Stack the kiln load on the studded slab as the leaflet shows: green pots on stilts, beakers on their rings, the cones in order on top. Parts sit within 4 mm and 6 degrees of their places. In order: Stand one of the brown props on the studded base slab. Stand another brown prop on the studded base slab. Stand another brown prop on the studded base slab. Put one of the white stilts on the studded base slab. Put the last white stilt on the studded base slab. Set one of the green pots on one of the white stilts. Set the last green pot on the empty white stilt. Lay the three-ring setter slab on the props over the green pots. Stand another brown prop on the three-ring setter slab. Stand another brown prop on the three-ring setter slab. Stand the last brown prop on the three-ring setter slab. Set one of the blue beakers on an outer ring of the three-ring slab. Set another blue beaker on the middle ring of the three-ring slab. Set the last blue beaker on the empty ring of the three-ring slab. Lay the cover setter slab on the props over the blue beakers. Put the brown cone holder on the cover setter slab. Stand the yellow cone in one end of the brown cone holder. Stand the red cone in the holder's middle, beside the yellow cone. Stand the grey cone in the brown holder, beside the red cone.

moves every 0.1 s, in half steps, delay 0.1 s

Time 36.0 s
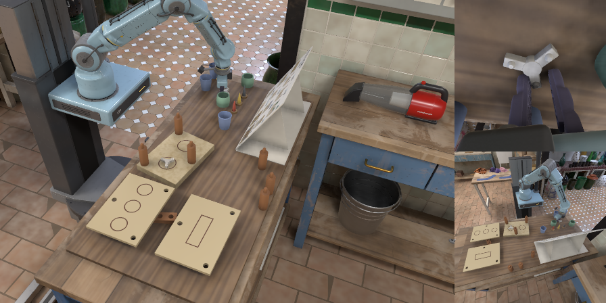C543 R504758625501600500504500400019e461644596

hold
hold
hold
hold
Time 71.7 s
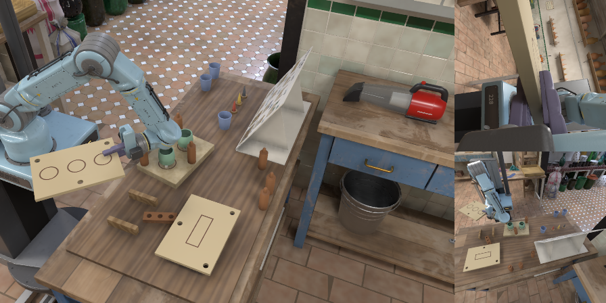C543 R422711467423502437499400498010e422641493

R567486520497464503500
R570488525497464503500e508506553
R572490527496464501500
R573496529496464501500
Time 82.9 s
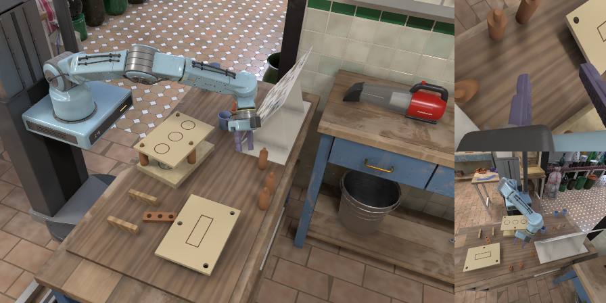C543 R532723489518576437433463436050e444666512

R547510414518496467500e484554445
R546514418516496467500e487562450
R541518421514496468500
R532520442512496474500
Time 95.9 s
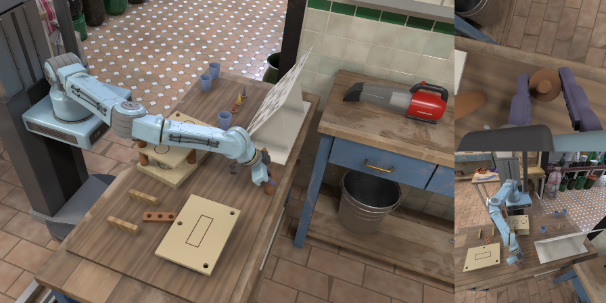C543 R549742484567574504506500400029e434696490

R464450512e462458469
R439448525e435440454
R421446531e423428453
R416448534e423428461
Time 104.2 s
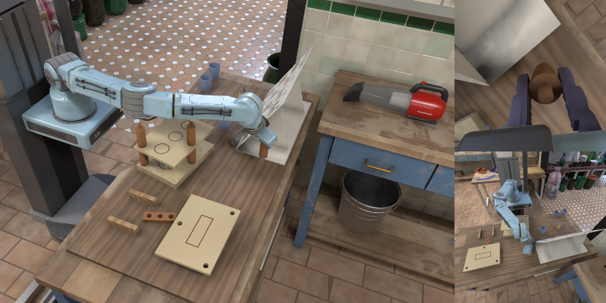C543 R541724513535588530566500425028e442681501

R452418522500494500500e454442469
R429440531500494500500
R416458536500494500500
R406470544502494500500
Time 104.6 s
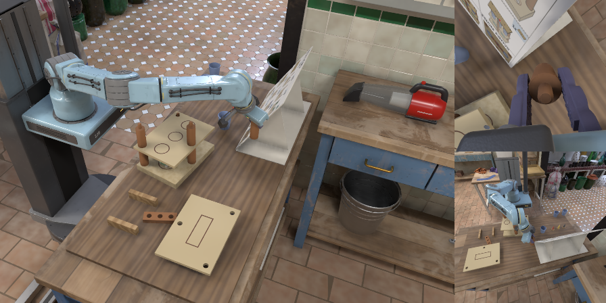C543 R527710519534589531569499428028e429668493

R401480545502494500500e423462453
R401488545502494500500e426472458
R401494545502494500500e430474465
R401496547500494500500e431474472
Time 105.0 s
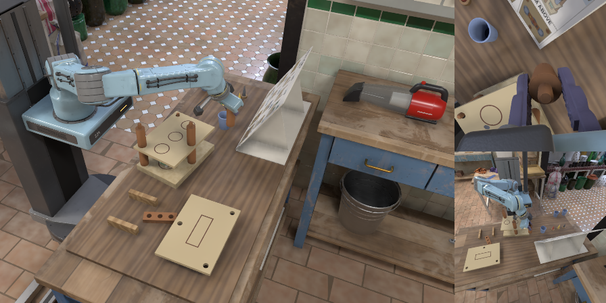C543 R505708529533589533572499431028e412661484

R403498545500494500500e436476477
R401500545502492500500e437478479
R401500545502492500500e439478482
R401502545502494500500e442480486
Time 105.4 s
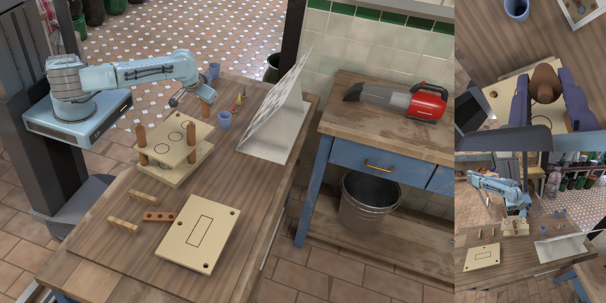C543 R484708539531589534575499434028e398655480

R406506544500494500500e445484489
R410508541500494500500e451488491
R433512532
R456516521502498500500
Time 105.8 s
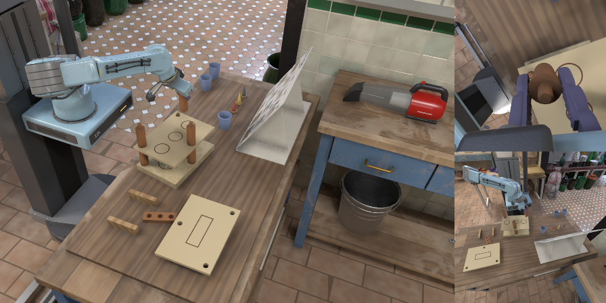C543 R465710547530589535577499437028e388652478

R479510512502498500500
hold
hold
R500500500
hold
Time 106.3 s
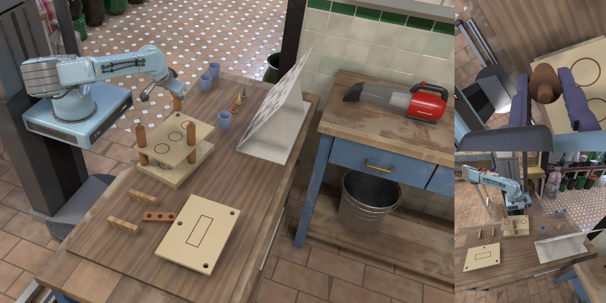C543 R463712549529589536578500437028e387652478

Re494472515
Re490442535
Re490432545
Re491436547
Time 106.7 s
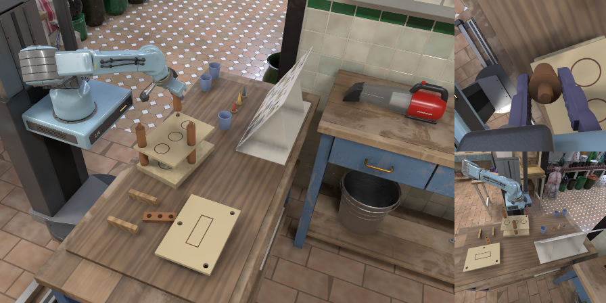C543 R462712549529589536578500438028e385642484

Re493440548
Re495446548
Re497450547
Re500456545
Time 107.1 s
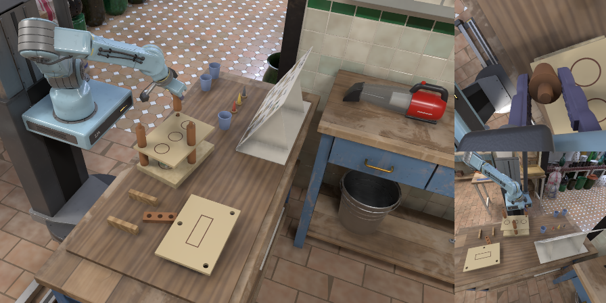C543 R462712549529589536578500437028e384630494

Re500460545
Re502464544
R500498498e502466544
Re503470542
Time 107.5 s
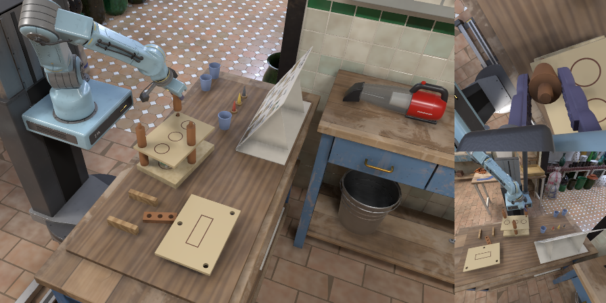C543 R463712549529589536578500437028e385622503

Re505474540
R500500500498500500500e505476540
Re505476538
Re505478538
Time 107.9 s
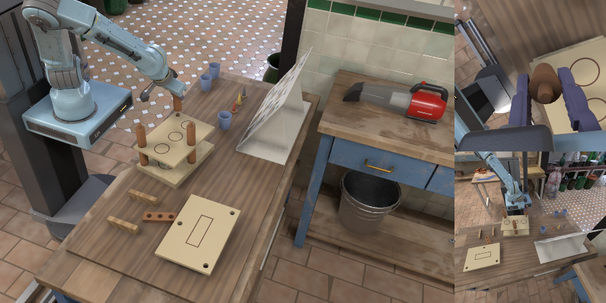C543 R463712549529589536578500437028e386617512

Re507480539
Re507482539
Re507484539
Re508484537
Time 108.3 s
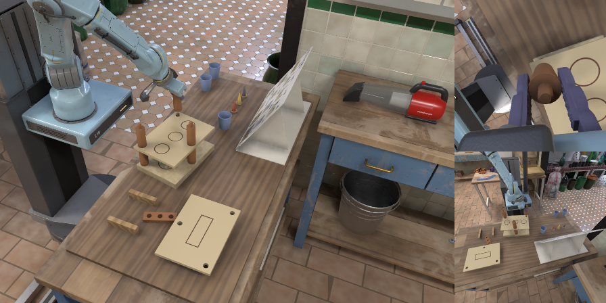C543 R463712549529589536578500437028e388613520

Re510486537
Re509486539
R500500500e509488539
Re512490538
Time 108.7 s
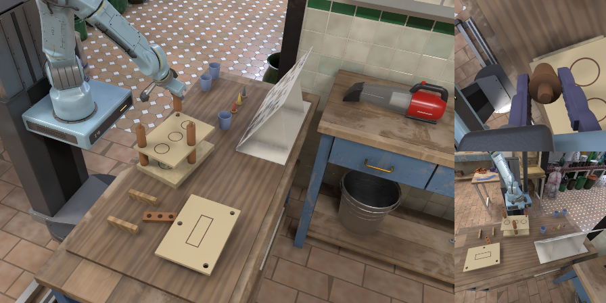C543 R463712549529589536578500437028e390610528

Re512490538
R500500500e509492531
Re504498517
hold
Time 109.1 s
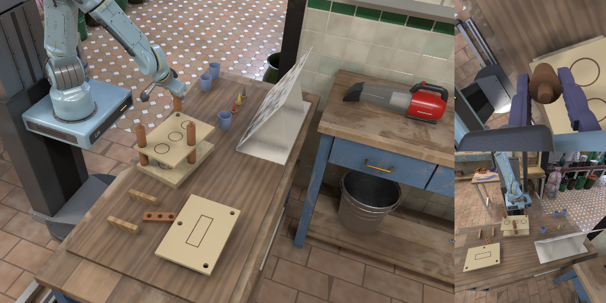C543 R463712549530589536578499437028e391608534

hold
hold
R498512500
R498522501
R500524502
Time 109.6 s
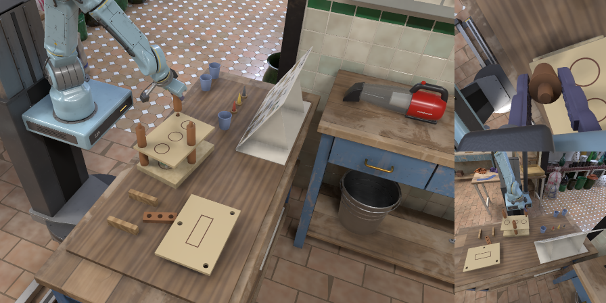C543 R462713549530588536578500437028e393609533

R500520502
R500516500
R500514500
R500508500
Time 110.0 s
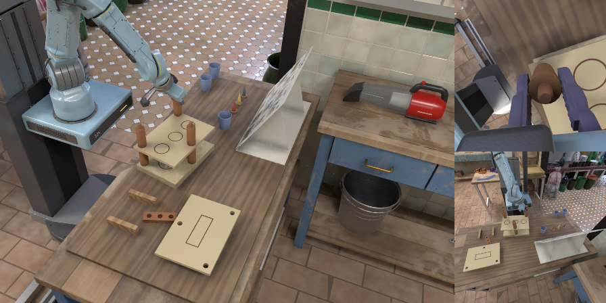C543 R463717549530588536578500437028e395611530

hold
R500502500
hold
R500500500
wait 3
R500500500500500500513
hold
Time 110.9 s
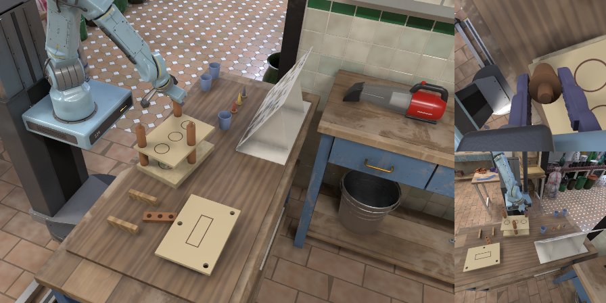C543 R463718549530588536578499437031e395611530

hold
hold
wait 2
R498488501500500500529
R495470503
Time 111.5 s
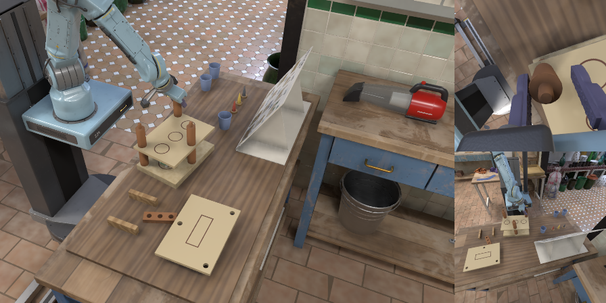C543 R462718549530588536578500437041e394611531

R495446503
R499434506
R506456534495500505500
R516486565490500508500
